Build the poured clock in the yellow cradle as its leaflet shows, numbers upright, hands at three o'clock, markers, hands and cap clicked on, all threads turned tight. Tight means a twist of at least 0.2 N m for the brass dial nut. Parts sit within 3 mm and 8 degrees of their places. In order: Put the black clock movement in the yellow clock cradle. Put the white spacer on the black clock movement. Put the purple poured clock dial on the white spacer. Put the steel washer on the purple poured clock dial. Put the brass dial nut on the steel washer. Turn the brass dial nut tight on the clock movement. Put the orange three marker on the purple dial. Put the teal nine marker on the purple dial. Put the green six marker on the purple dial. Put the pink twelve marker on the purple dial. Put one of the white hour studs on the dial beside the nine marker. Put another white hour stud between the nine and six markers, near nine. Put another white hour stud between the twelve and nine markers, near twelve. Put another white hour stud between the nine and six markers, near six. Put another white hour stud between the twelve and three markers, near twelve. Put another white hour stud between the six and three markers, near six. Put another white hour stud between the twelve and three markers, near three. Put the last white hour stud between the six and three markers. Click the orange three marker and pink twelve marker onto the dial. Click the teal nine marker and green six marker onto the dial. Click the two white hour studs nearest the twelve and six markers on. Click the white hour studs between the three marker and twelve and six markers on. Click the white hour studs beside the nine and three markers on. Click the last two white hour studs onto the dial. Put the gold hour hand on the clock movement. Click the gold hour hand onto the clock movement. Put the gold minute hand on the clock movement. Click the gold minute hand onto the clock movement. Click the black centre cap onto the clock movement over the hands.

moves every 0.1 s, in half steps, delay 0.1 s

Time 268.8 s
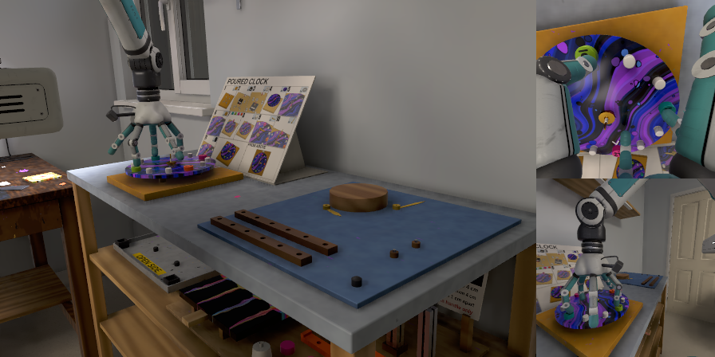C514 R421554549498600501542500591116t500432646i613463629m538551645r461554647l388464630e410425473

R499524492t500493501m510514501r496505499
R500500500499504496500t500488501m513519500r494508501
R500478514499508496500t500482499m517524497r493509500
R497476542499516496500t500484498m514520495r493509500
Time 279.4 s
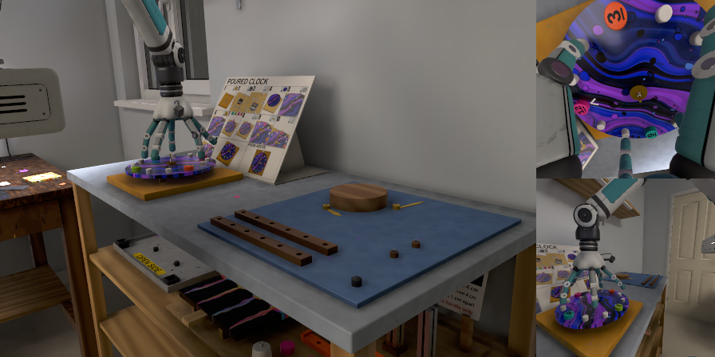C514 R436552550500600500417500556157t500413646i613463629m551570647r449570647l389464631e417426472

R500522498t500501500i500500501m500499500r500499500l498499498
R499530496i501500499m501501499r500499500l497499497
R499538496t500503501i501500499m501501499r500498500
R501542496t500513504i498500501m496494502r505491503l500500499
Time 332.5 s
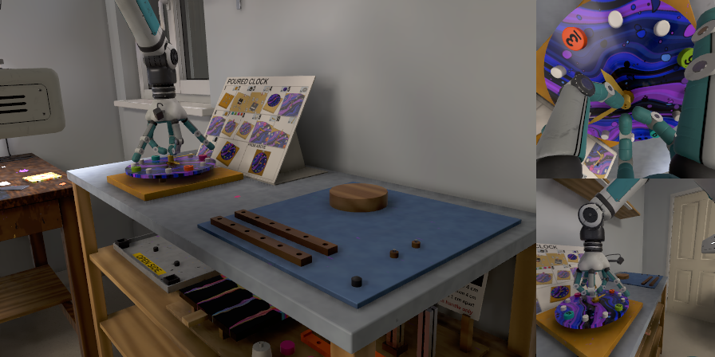C514 R432553547500600500439501579018t500482632i610464632m510513633r490513632l391465633e415423471

R523480457m501502500l497499497
R540488429
R553494407
R562498393
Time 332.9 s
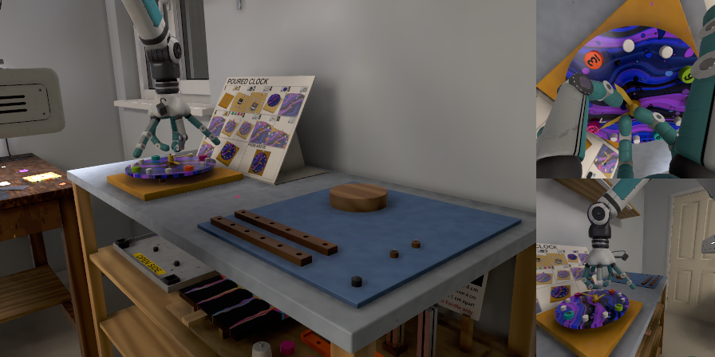C514 R437549538500600500439500579022t500481633i612463629m511515632r488515632l388464630e418417466

R567502387
R567504387
R565504387
R565504385
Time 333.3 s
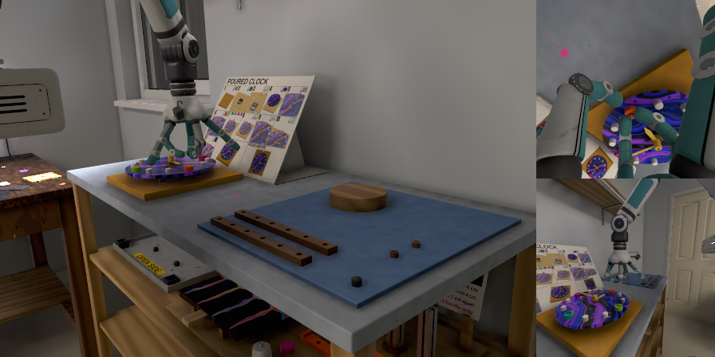C514 R452550514500600500439500579023t500481633i612463629m511515632r488515632l387463629e425408455

R565504385
R567504387
R567506387
R567506387
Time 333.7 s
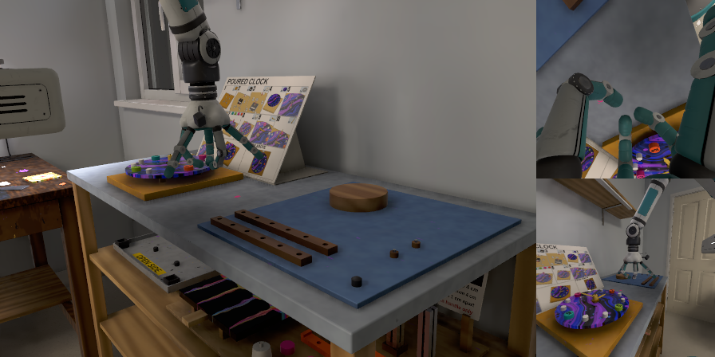C514 R467551489500600500439500579023t500481633i612463629m511515632r488515632l387463629e434403444

R565504387
R567504387
R567504385
R567504385
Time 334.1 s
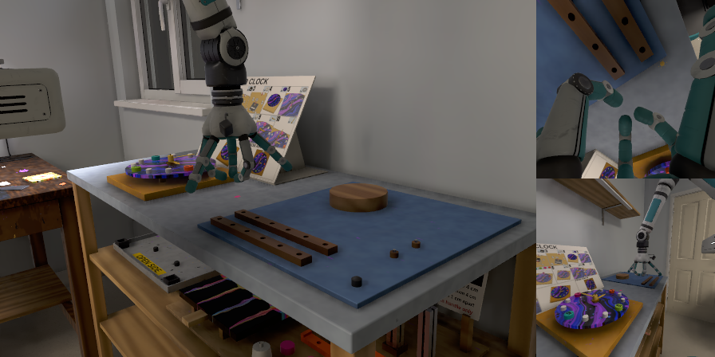C514 R482553464500600500439500579023t500481633i612463629m511515632r488515632l387463629e443401432

R567506387
R567506387
R569504388
R567504385
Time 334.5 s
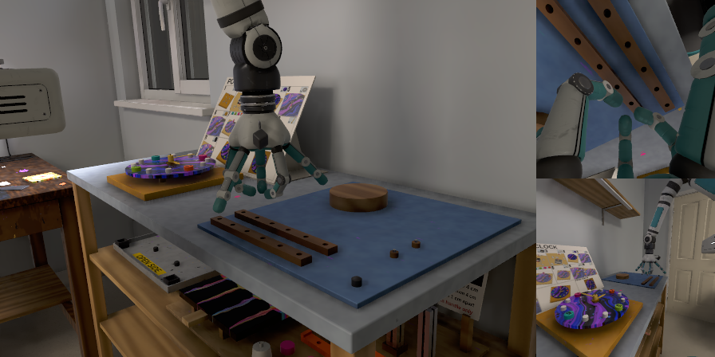C514 R497554439500600500439500579023t500481633i612463629m511515632r488515632l387463629e452402419

R567506385
R569506388
R569504390
R566504391
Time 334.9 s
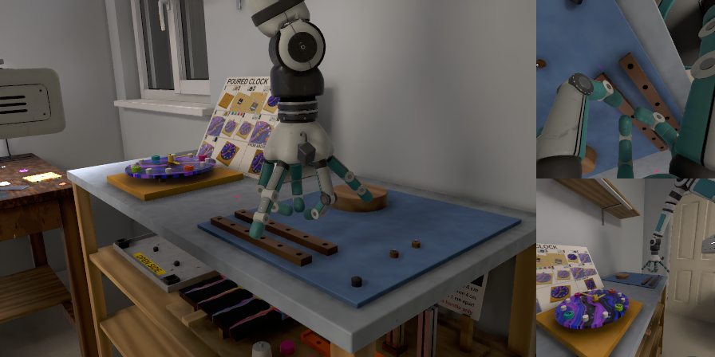C514 R512556414500600500439500579023t500481633i612463629m511515632r488515632l387463629e460406406

R556504404
R547504421
R533502445
R517500468
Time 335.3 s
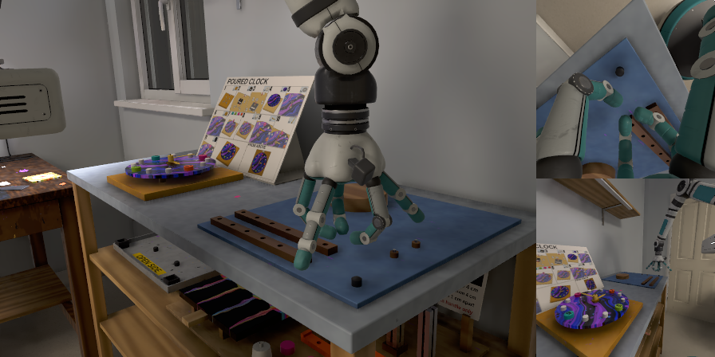C514 R525557393500600500439500579023t500481633i612463629m511515632r488515632l387463629e465411394

R506498487
hold
R498498500500500500500
hold
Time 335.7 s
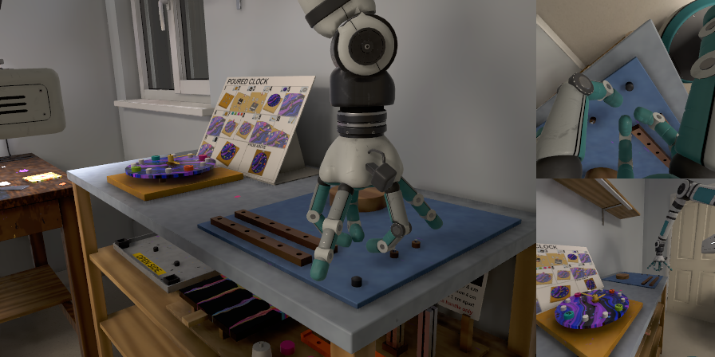C514 R527557388500600500439500579023t500481633i612463629m511515632r488515632l387463629e466413392

hold
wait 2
R497498504
R495498503
hold
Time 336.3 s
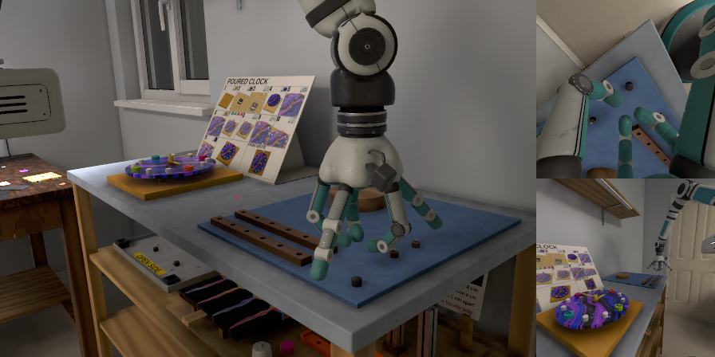C514 R527557388500600500439500579023t500481633i612463629m511515632r488515632l387463629e467413392

R498498500
hold
hold
R496510497
R493524493
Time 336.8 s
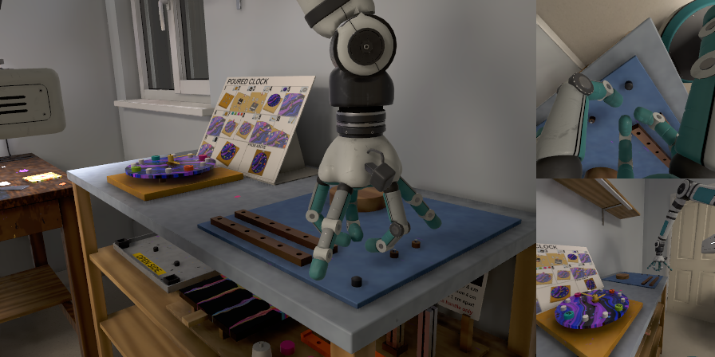C514 R527557388500600500439500579023t500481633i612463629m511515632r488515632l387463629e466412392

R491532491
R493534491
R495534495
R496532497
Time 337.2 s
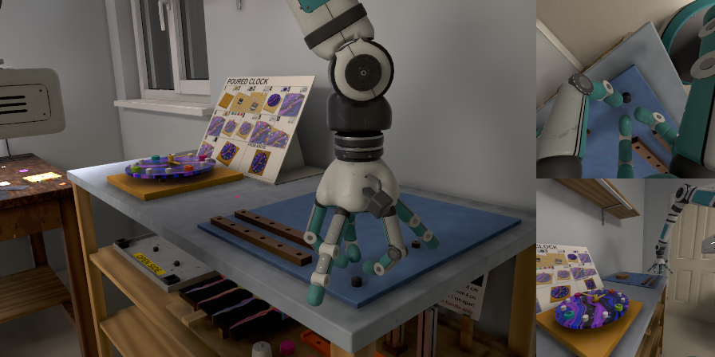C514 R526565387500600500439500579023t500481633i612463629m511515632r488515632l387463629e470417391

R498524500
R498516500
hold
R498500500
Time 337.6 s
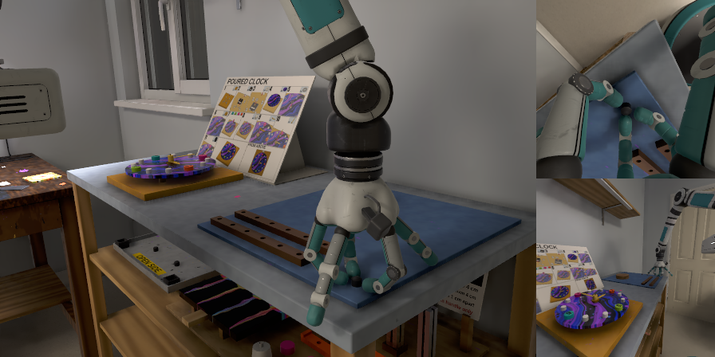C514 R526570387500600500439500579022t500481632i612463629m511515632r488515632l387463629e472421391

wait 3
R498500500
hold
hold
Rt500501500m499499500r501499500
R498502500t500505500m497496500r503497500
hold
R498500500t500504501r503497501
Rt500504501m497497501r503497501
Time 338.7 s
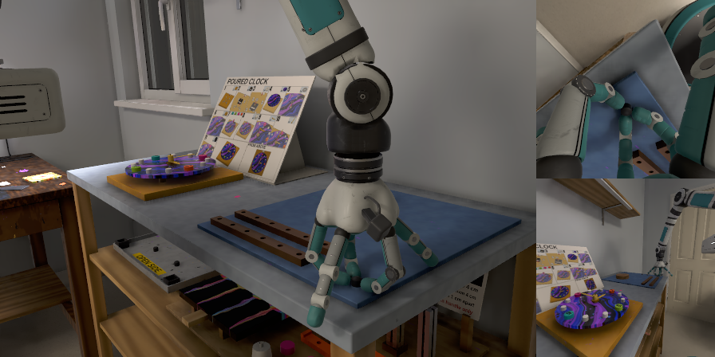C514 R526570387500600500439500579015t500485632i612463629m509513632r490513632l387463629e473421391

Rt500504501m497497501r502496501
Rt500501500m500499500r500499500
R496502499t500502498i499500501m499499498r501498498l502501501
Rt500504496i495502504m498497496r502497496l506502505
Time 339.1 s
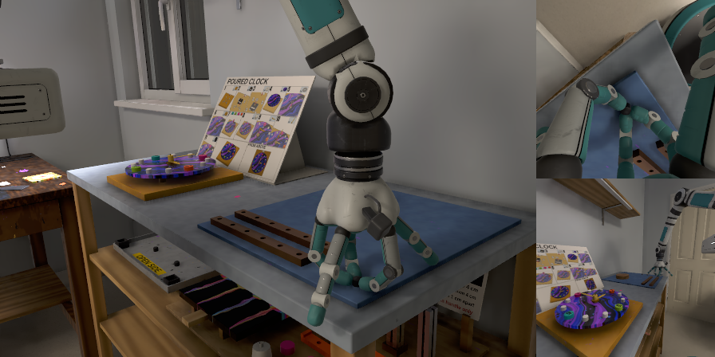C514 R526570387500600500439500579011t500487633i612463629m508511633r492511633l387463629e472421391

Ri494502505m498497497r502497497l506502505
Ri494502505l506502505
Ri494502505l506502505
Ri494502505l506502505
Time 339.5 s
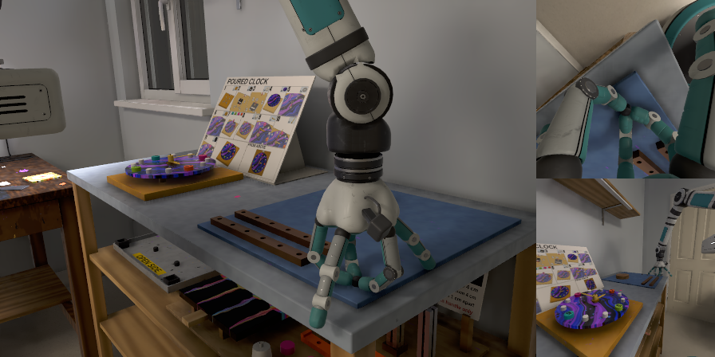C514 R526570387500600500439500579010t500488632i607465634m508511632r492511632l392465633e473421391

R496502499i494502504l506502505
Ri494502504
Ri494502504l506502505
Ri493502504
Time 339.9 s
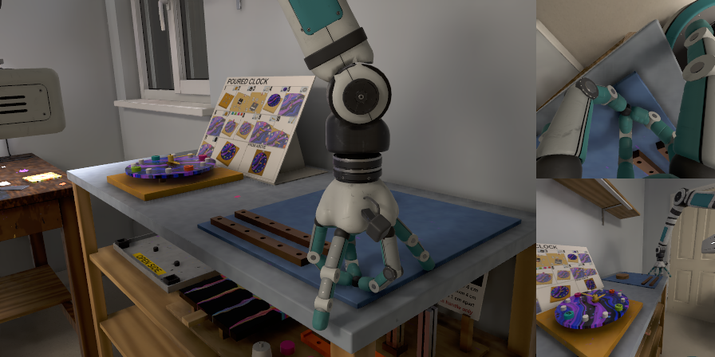C514 R526570387501600500439500579010t500488632i600468639m508511632r492511632l393465634e473421391

Ri493502504
Ri494502503
Ri495502503l506502505
hold
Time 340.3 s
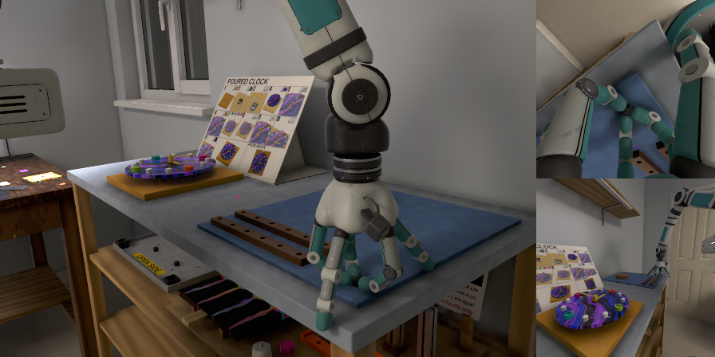C514 R526570387501600500439500579010t500488632i592470643m508511632r492511632l393465635e472421391

R496500499
R496490499
R493476503
R484460522
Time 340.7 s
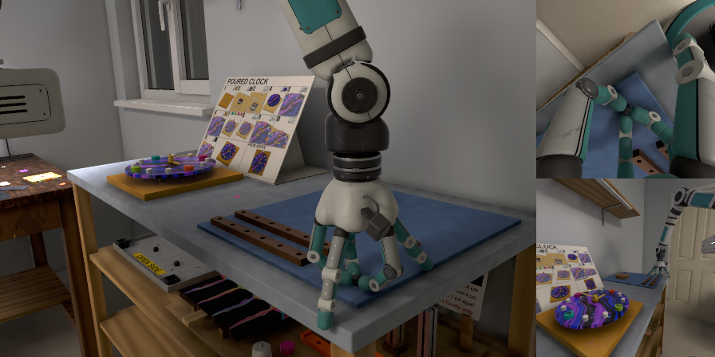C514 R526570387501600500439500579010t500488632i589471645m508511632r492511632l396466637e472420391

R470452546
R455458576
R442472598
R436482607
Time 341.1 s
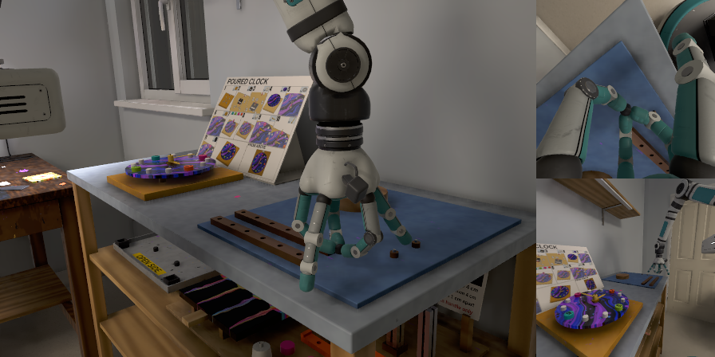C514 R520561397500600500439500579010t500488632i589471645m508511632r492511632l400467640e466412397

R436486607
R434490605
R434490605
R436490607
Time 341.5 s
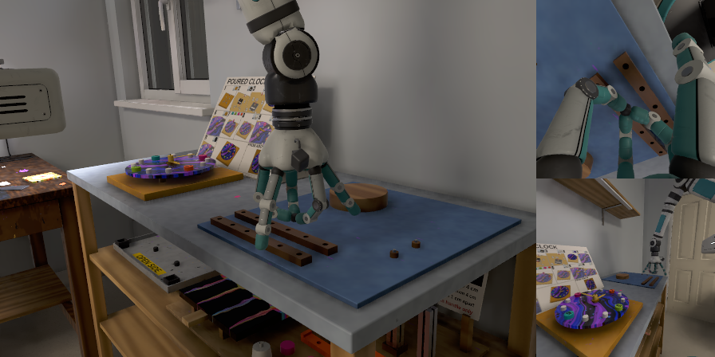C514 R506558421500600499439501579010t500488632i589471645m508511632r492511632l400467640e459405410

R436490607
R436490605
R436492605
R438492607
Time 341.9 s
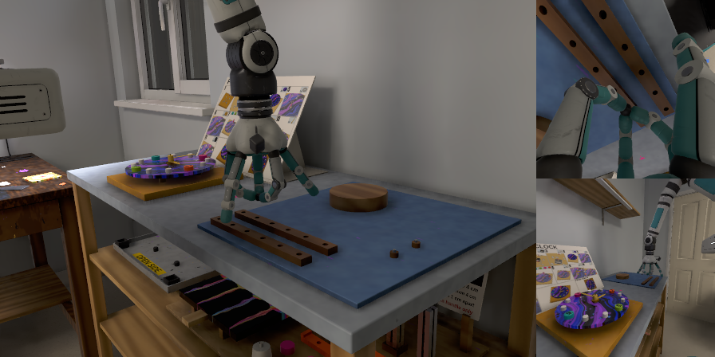C514 R492556445500600499439501579010t500488632i589471645m508511632r492511632l400467640e450402424

R438490607
R438490607
R436490607r503498499l501500500
R436490605
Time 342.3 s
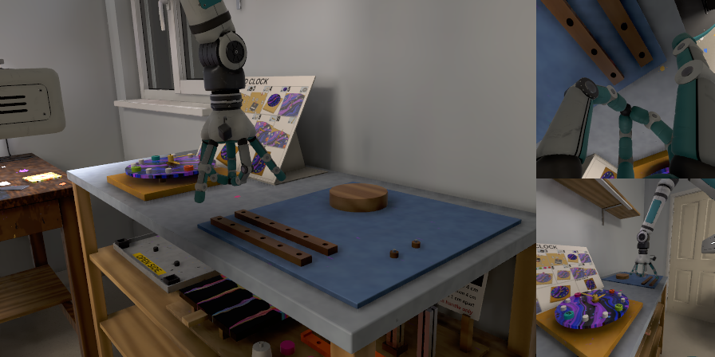C514 R478554469501600499439501579010t500488632i589471645m508511632r492511632l400467640e441402436

R438490607
R438490607
R438490606
R438490606
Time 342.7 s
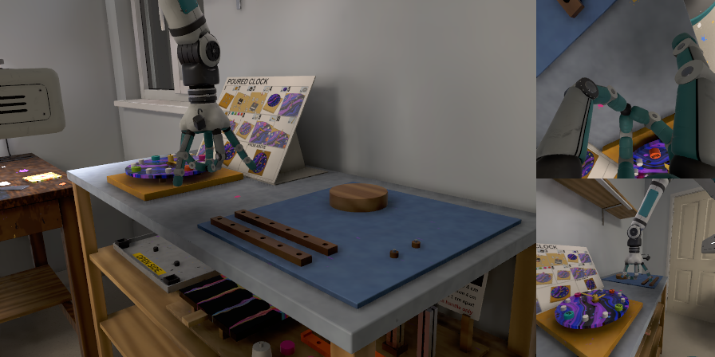C514 R463552493500600499439501579010t500488632i589471645m508511632r493511633l405469643e432404447

R438490606
R438490606
R438490606
R437490603
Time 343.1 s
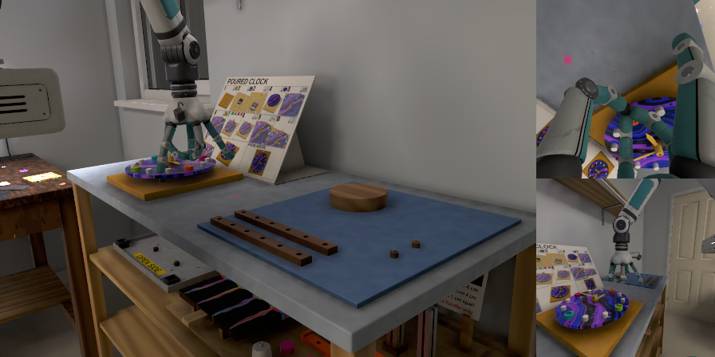C514 R449550517500600499439501579010t500488632i589471645m508511632r493511633l406469644e424409457

R439492602
R447496589m498497499r502497497
R456498572
R470504546
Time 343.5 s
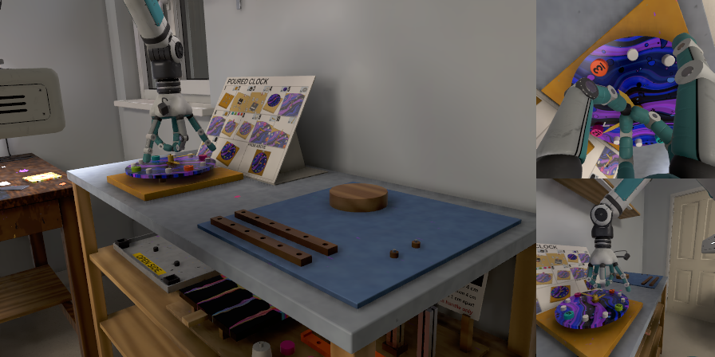C514 R436549540500600499439501579010t500488632i589471645m508511632r493511633l406469644e417418467

R484508524
R495506507
hold
hold
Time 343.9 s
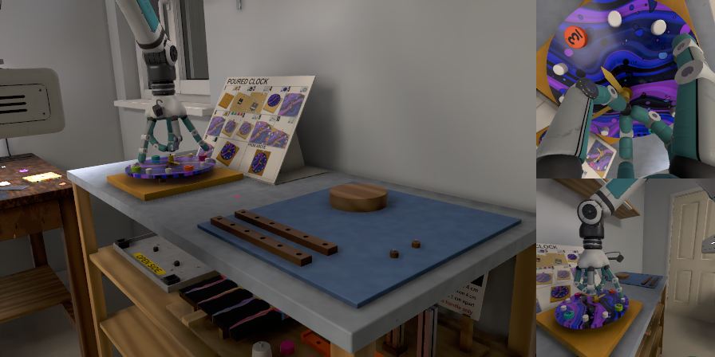C514 R432551547500600499439500579010t500488632i589471645m508511633r493511632l406469644e415423471

hold
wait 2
R501496496
R501496494t500503498m497497497
hold
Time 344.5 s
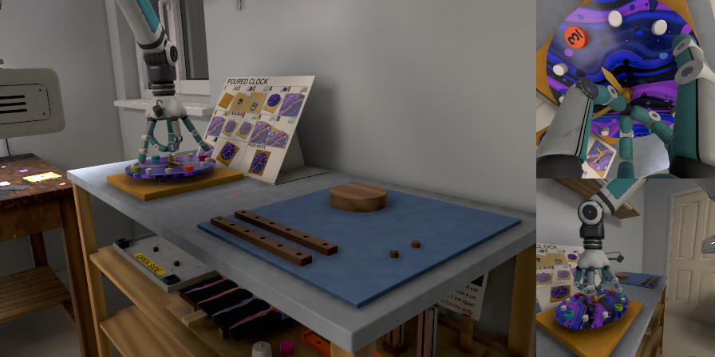C514 R432551547500600500439500579010t500488632i589471645m508511633r493511632l406469644e415423470

hold
hold
R500500498
R500504498
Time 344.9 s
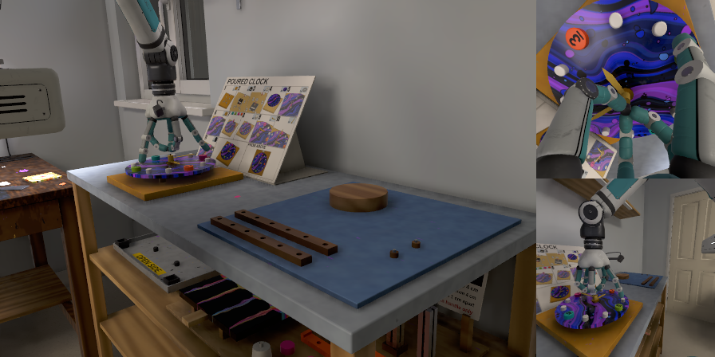C514 R432551547500600500439500579010t500487632i589471645m508511632r493511632l406469644e415422470

R501506496
R501506496
R500504498
R500504498
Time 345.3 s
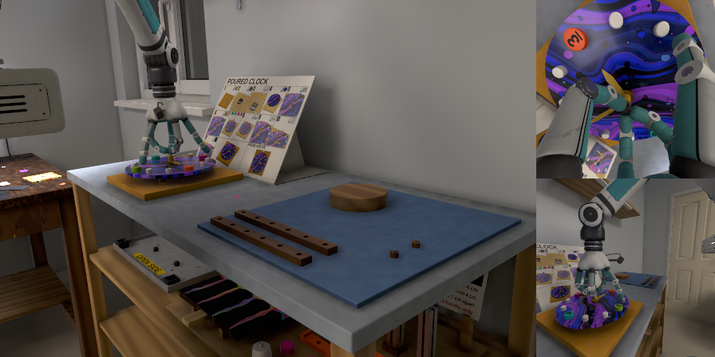C514 R432553547500600500439500579010t500487632i589471645m508511632r493511632l406469644e415423471

R500504498
R499502496
R499500496
hold
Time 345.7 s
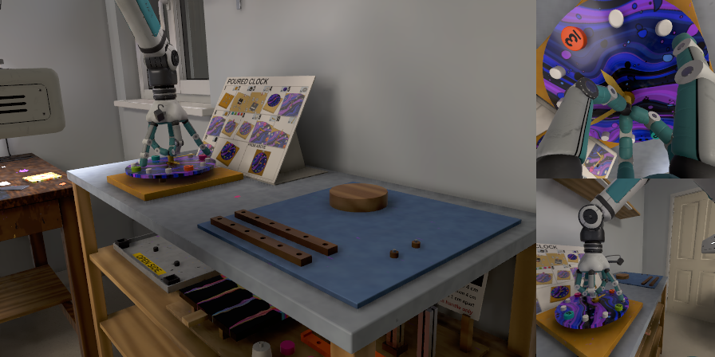C514 R432554547500600500439500579010t500487632i589471645m508511632r493511632l406469644e415424471

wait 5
Rt500502499m499498499r501499499l497499498
Rt500500501m500499500r500499500l499500500
Rt500499500m500501500r500501500
Rm501501500r500501500
Rt500499499r499501499
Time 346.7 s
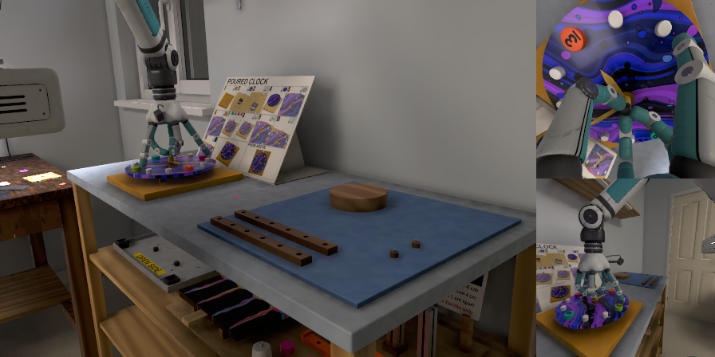C514 R432554547500600500439500579011t500487633i589471645m508511633r492511632l406469644e415424471

Rt500498500i502499499m501501500r499501500
Rt500496500i504499498m502503500r498503500l497499498
Rm502502500
Rt500498500i508497495r499501500l493498495
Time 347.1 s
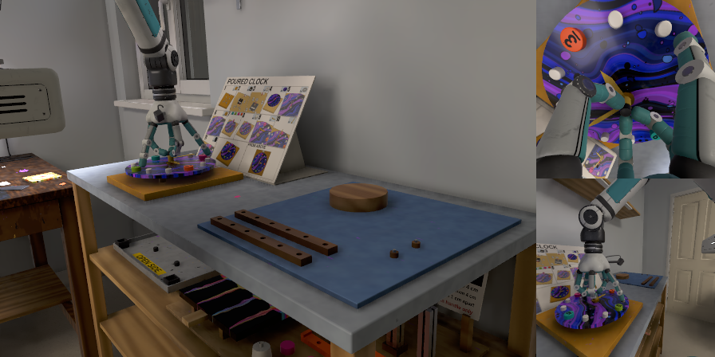C514 R432554547500600500439500579017t500484632i591471644m509513632r490513632l404469642e415424471

Ri513496492l490497493
R500492498i513496492l488496491
R498482498i512496491
R498478498i509497493l495498495
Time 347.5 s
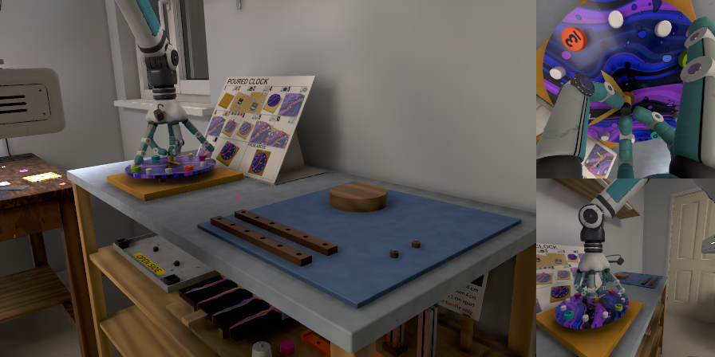C514 R432553547500600500439500579019t500482632i605466636m510514632r490514632l393465634e415424471

R498482498i504498496l496499496
R500488498t500503500i505498495m498497500r502498500l495499496
R501492496t500504500m497496500r502497500
Rt500504500m497496500r502497500
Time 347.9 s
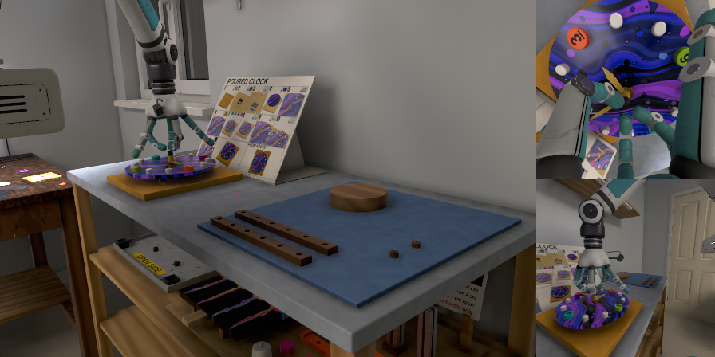C514 R432550547500600500439500579016t500484632i609465633m510513633r491513632l391465633e415422470

Rt500504501m497496500r502496501
R500500498t500504501m497496500r503496501l498499498
Rt500505500m497496500r503496500
R498502498t500505500m496496500r504496500
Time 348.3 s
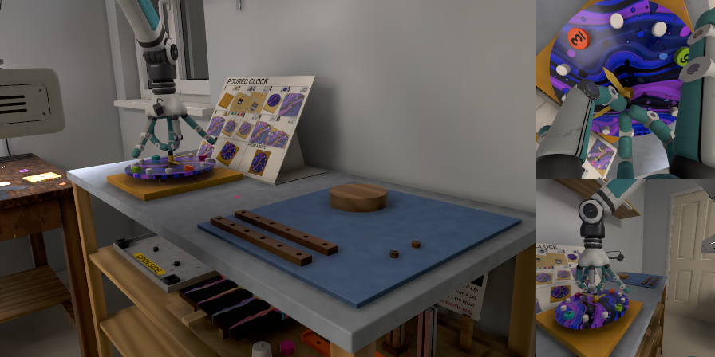C514 R432550547500600500439500579006t500489633i609465633m507508633r493509633l389464631e415422470

R498502498t500505499m495495501r504495500
R498504498m496497500r504496500
R501510496t500501498i503499497m497499497r503499497
R503514494i501500499l502501502
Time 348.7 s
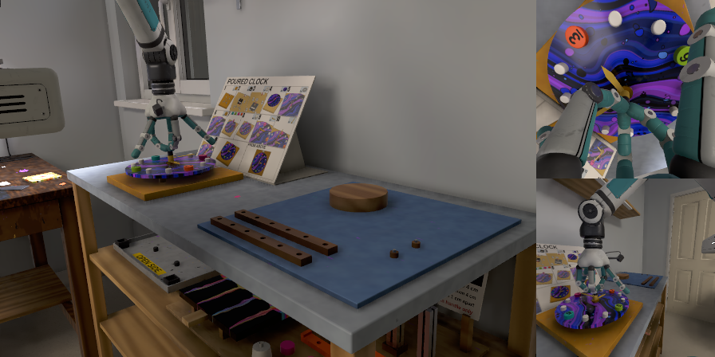C514 R432550547500600500438500579000t500493633i609465633m506505635r493506635l388464630e415422470

R503516494i499500500l503501503
R501514494t500502499m496499498r503499498l504501503
Rt500502499i501500499
Rl502500501
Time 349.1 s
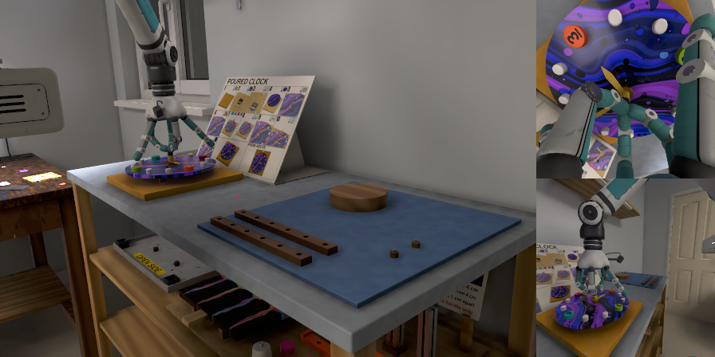C514 R432551548500600500438500579000t500493631i604466637m507505631r494506632l392465633e415423471

Rl504501503
hold
R501508492
R501504492l500501500
R501500492i505498496l498500499
